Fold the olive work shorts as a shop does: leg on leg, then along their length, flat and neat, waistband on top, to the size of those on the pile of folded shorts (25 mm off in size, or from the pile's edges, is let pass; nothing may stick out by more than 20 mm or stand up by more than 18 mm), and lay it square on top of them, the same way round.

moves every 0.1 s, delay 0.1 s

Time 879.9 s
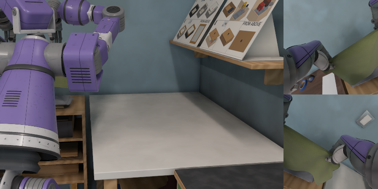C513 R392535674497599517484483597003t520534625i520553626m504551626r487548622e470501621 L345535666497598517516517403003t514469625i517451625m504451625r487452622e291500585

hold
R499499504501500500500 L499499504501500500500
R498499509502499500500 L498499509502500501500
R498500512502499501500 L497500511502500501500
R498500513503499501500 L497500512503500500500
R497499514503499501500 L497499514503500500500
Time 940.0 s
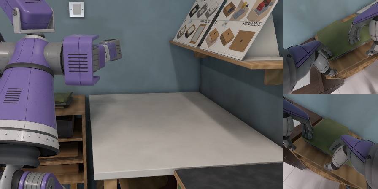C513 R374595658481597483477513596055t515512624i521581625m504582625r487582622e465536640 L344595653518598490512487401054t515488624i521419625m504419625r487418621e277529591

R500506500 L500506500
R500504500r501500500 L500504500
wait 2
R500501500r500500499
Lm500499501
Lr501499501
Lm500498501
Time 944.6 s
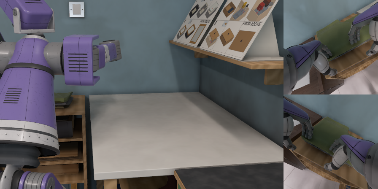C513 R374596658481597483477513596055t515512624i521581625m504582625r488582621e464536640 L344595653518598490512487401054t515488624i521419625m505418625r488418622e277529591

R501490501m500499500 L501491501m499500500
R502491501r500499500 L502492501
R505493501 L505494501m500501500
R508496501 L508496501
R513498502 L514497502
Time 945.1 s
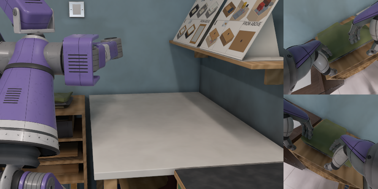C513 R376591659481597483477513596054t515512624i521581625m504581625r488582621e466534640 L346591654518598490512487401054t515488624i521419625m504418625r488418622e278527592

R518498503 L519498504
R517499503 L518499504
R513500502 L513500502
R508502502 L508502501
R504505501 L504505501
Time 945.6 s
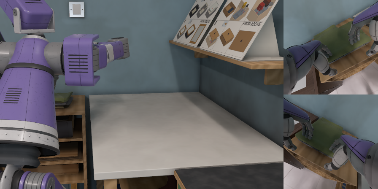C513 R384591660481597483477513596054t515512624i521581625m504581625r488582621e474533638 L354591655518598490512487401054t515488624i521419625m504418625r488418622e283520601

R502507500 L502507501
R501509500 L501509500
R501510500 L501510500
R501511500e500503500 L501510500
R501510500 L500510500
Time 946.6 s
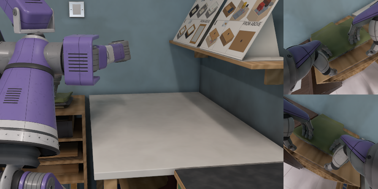C513 R385597660481597484477512597054t515512624i521581625m504581625r488581621e475537637 L355597655518598491512488401054t515488624i521419625m504420625r488420622e285520605

hold
Rr499502501 Lr499497500
Rm499501501r499503500 Lm500498501
hold
Lm500498502
Rm500500501
Lr500498500
L500503500499500499500
Rm500499500r499502501
L500502499r500499500
Rm500498500
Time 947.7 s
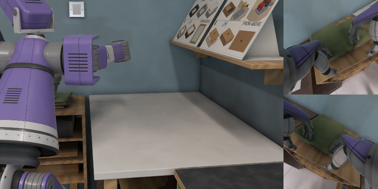C513 R385597660481597484477511597055t515512624i521581625m504582626r487582622e475537637 L355597655519598491511488401055t515488624i521419625m504417626r487417621e285521605

hold
hold
Lm500501499r500500501
hold
hold
Lr500500499
Lm500501500
Rm500498499r500502500
hold
hold
Lm499501501r500500501
hold
Lm500502501
Rm500500501
Rr499503500
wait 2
R501499500 L500498499r499500500
R501494500 L500494499
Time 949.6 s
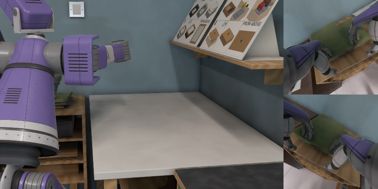C513 R385597660481597484477511597054t515512624i521581625m504581625r487582621e475537637 L355597655519598491511488401054t515488624i521419625m504419626r488418622e285521605

R501491500m499500500 L501491500
R501490500r500500501 L501490500m500500499
R501490500m500501500r501498500 L501490500r501500500
R502491500 L502491501m500499500
R505493501 L505493502m500499500
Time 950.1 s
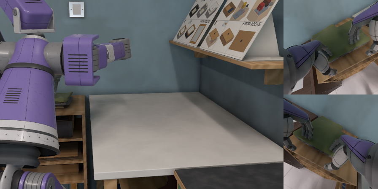C513 R385593660481597483477512597054t515512624i521581625m504581625r487583622e476534637 L356592655519598490511488401054t515488624i521419625m504420625r487418622e284519604

R508496502 L508496502
R514497502 L514498502e509495514
R518498503 L519499503
R517499503 L517499503
R513501502 L513500502
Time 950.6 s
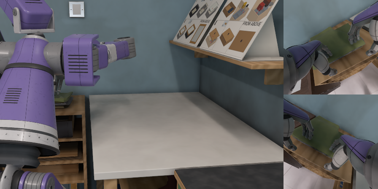C513 R392590661481597483477512597055t515512624i521581625m504581625r488582622e481533635 L363591657519598490511488401054t515488624i521419625m504419625r488418622e289515610

R507502501 L508502501
R504505501 L504504501
R502507501 L502507501
R502509500 L501509500
R501510500 L501510500
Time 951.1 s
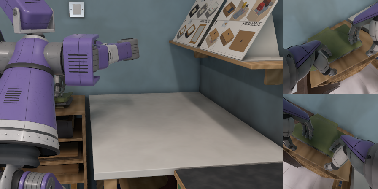C513 R395593662481597483477512596055t515512624i521581625m504581625r488582622e485534633 L366593657519598490512487401054t515488624i521419625m504419625r488418622e293514615

R501510500 L501510500
R501510500 L500510500
R500509500 L500508500
R500505501 L500505500
R500502500
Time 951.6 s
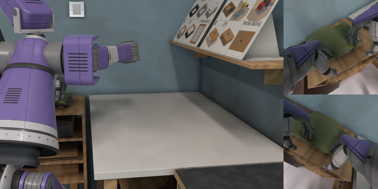C513 R396598662481597483477512596054t515512624i521581625m504581625r488582622e485537633 L366597657519598490511488401054t515488624i521419625m504419625r488418622e293516617

hold
Li499500500
Lr499500500
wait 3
Rm500501500 Lm500500501
Li500501500
hold
Lr500500499
Lm500501500
hold
hold
Lr500501501
Rm500501500
hold
Lm500501500
hold
Lr501500500
hold
Rm500502501
hold
Li501499500
Lr499500500
Lm500500499
Rm499501500
hold
hold
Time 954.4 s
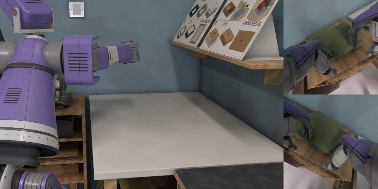C513 R396598662481597483477512597055t515512624i521582625m504581625r488582622e485537633 L366598657519598490511488401054t515488624i521418625m504418624r487418621e294516617

Li499500500m500501501
hold
Rm500501500 Li499501500
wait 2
R500498500 L500498499i501500500
R500495500 L500495499
R500492500 L500493500
R500490501m501500500 L500492500
R501489501 L499490500m500499500
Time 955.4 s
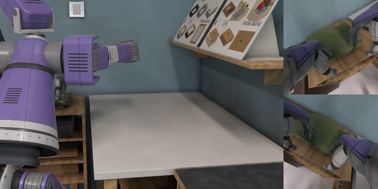C513 R396596662481597483477512597055t515512624i521582625m504582625r488582622e485536633 L366596657519598490511488401054t515488624i521419625m504419625r487418622e293516616

R501489500m500499500e502490499 L499488500
R500487500 L500487500500500501500
R500486499500500499500 L499486500
R500486499500500497500 L497486499499501503500
R500485499500501496500 L495485498499501504500
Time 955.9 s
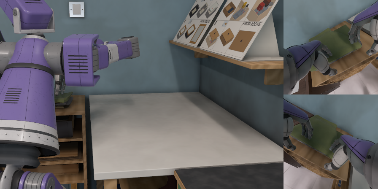C513 R396589662481597483477512597054t515512624i521582625m504581625r488582622e485532632 L366589657518598490512488401054t515488624i521419625m504418625r487418622e293512614

R500484500501501495500 L492485498499500504500
R500484499501501496500 L489484497499500504500
R499485498500501496500 L487484496499500504500
R500485498500500496500 L486485495499500504500
R500485498500500496500 L484485495499500504500
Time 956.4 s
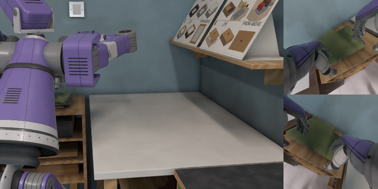C513 R396581661489598484480513597054t515512624i521582625m504581625r488582622e482525633 L360581655511599488512487402054t515488624i521419625m504418625r487418622e291508609

R500485498501501496500 L483485495499500504500
R501486498501501496500 L483487495499500504500
R501487498500500497500 L484488496499500503500
R500489499500500497500 L486489497499500503500
R500491499 L488491497
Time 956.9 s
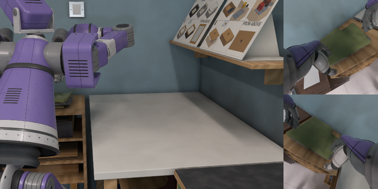C513 R397573660495599485481514597054t515512624i521582625m504581625r488582622e479519633 L351573653504599487513486402054t515488624i521419625m504418625r487418622e286509600

R500495499500500499500 L493495498
L498499499500500501500
hold
hold
L498502503t500494500i500506500m500506500r500506500
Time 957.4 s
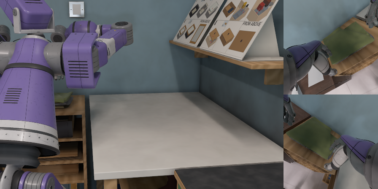C513 R397571660497599485482514597054t515512624i521582625m504581625r488582622e478517633 L348571652502599486513486402054t515488624i521419625m504418625r487418622e284510597

L495505507501501500500t500489500i500511500m500511500r500511500
L493507509t500496500i499502500m500501500r500506500
L493508510502501499500t501490498i499505499m500502499r500505500
L492509511502501499500t500498500i500504500m500504500r500503500
L492510511502501500500t500497500i500504500m500505500
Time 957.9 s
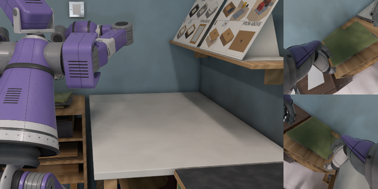C513 R397571660497599485482514597054t515512624i521582625m504581625r488582622e478517633 L345574655502599488512488401040t515480624i521425625m504424625r487427622e283513597

L492511511502501500500i500502500m500504500
L492511511503501499500t500494499i500503499
L491511511503501499500t500499500i500501500
L492512510503501500500t500496500i500502500m500501500
L493512509503501500500t501490498i500505499m500504499
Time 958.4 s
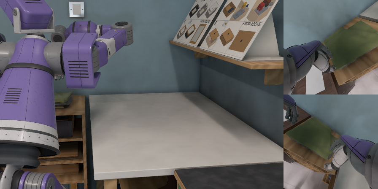C513 R397571660497599485482514597054t515512624i521582625m504581625r488582622e478517633 L341579662503600492509492401028t515474624i521431625m504430625r487430622e281517596

L494512508503501500500t500502500i500499500m500501500e497510499
L495512507503501499500t500505501i500497501e497512499
L496512505502502499500
L497512503502502500500
L499513501502501500500m500499500
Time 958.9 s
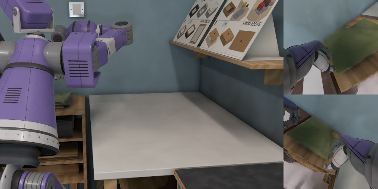C513 R397571660497599485482514597054t515512624i521582625m504581625r488582622e478517633 L338586666504600496507496400030t515475624i521430625m504431625r487430622e280522596

L500512501
L500512500
L500511500
L500511500
L500510501
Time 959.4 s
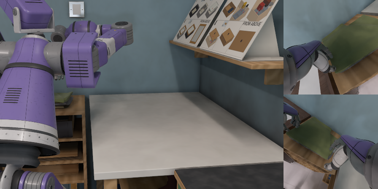C513 R397571660497599485482514597054t515512624i521582625m504581625r488582622e478517633 L337593667504600498506498400031t515476624i521430626m504430625r487430622e280524597

L500510501
L500509500
L500508500
L500507500
L499506500
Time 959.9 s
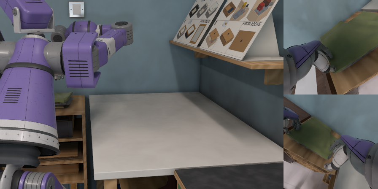C513 R397571660497599485482514597054t515512624i521582625m504581625r488582622e478517633 L337598667504600498506498400031t515477625i521430626m504430625r487430622e281524599

L499504500
Lt500499500
L500502500
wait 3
Lm500500501
hold
hold
Lt501498499m500499500
hold
hold
Lt501499500
hold
Li501500499
Lt502499500
hold
hold
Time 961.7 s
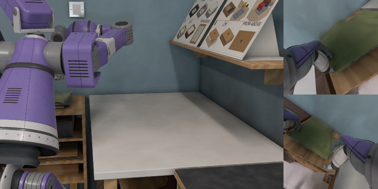C513 R397571660497599485482514597054t515512624i521582625m504581625r488582622e478517633 L337599667504600498506498400031t515476624i522430625m504430625r487430622e281525599

Lt501497500m500501500r500504500
Lt501491499i499503500m500503499r500505500
Lt501486497i499506499m500504499
Lt501488497m500504499r500503500
Lt501495499i500503500r500502500
Lt500502501i500500501m500501500r500502500
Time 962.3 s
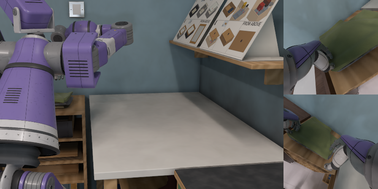C513 R397571660497599485482514597054t515512624i521582625m504581625r488582622e478517633 L337599667504600498506498400015t516465622i521435624m504434624r487435622e281525599

Lt500504502r500502500
Lr500502500
Lt500503501m500501501r500502500
Lr500502500
hold
Lm500501500
Lr500501500
Lt500502501
hold
hold
Lr500501500
Lt500501500m500501500
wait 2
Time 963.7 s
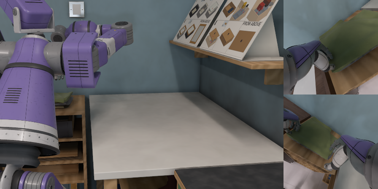C513 R397571660497599485482514597054t515512624i521582625m504581625r488582622e478517633 L337599667504600498506498400019t515469624i521435625m504436625r487441622e281525599

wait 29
L500496500
L500491500
L500489500
L500489500
L500488500t500504500i500498500m500496500r500492500
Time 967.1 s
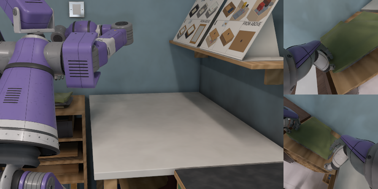C513 R397571660497599485482514597054t515512624i521582625m504581625r488582622e478517633 L337596667504600498506498400019t515470624i521435625m504437625r487441622e280524598

L500488500t500506500i500496500m500493500r500489500
L500488500m500494500r500492500
L500489500r500495500
hold
L500498500
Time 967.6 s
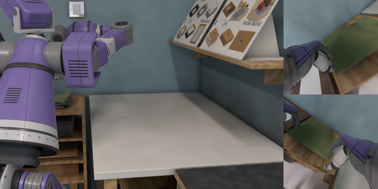C513 R397571660497599485482514597054t515512624i521582625m504581625r488582622e478517633 L337590667504600498506498400030t515476624i521431625m504430625r487431622e280523596

hold
hold
R501499500t500495500i500505500m500506500r500505500 L501497499t500507500i500494500m500494500r500494500
R502498499t500489500i500511500m500511500r500511500 L501494498t500512500i500488500m500488500r500489500
R503497499t500484500i500516500m500516500r500515500 L501491497499499500500t500516500i500484500m500484500r500485500
R503496499t500483500i500517500m500517500r500514500 L501490497498499500500t500518500i500482500m500483500r500483500
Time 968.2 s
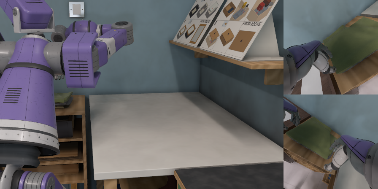C513 R397570660497599485482514597064t515507624i521587625m504587625r488587622e479517633 L337588666504600498506498400042t515481624i521425625m504424625r487424622e280523595

R504496499t500486499i500513499m500514500r500512500 L501489497t500518500i500483500m500483500r500483500
R504496499i500507499r500508500 L502488496499499501500t500518500i500483500m500483500r500485500
R504496498r500506500 L502488495498499501500t500514499i500487499m500486500r500488500
R504496498 L502487496498499500500r500492500
R505495498 L501486496498499500500i500498499r500494500
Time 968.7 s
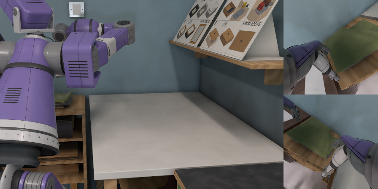C513 R399568659497599486482514597096t515488623i521605624m504606626r488606622e481516632 L338582664503600495508495400096t515509624i521396625m504397626r487399622e280521595

R505495498 L502485496498499500500
R504495498 L502485495498499500500
R504495499 L502485495498499501500
R505495499 L502486495498499501500
R505495498 L502486496498499500500
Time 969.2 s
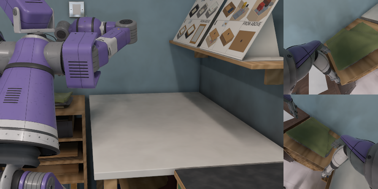C513 R402565658497599485482514597096t515488623i521606624m504606626r488607622e483515630 L339574661503600492510492401096t515512623i521399626m504394626r487393622e280517594

R505495498 L502486496498499500500
R504495499 L501487496
R504495499 L501487496498500501500
R504496498 L501488495498499501500
R504496498 L502489496498499500500
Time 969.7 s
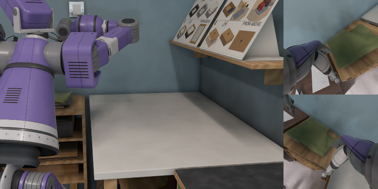C513 R404563657497599485482514597096t515488623i521606624m504606626r488607622e486514629 L340566659502599489511489401096t515512623i521399626m504394626r487393622e281514593

R503496499 L502489497
R503497499 L501491498499500500500
R503498499e502494496 L500493498499499500500
Re501497498 L500496498
R500499500
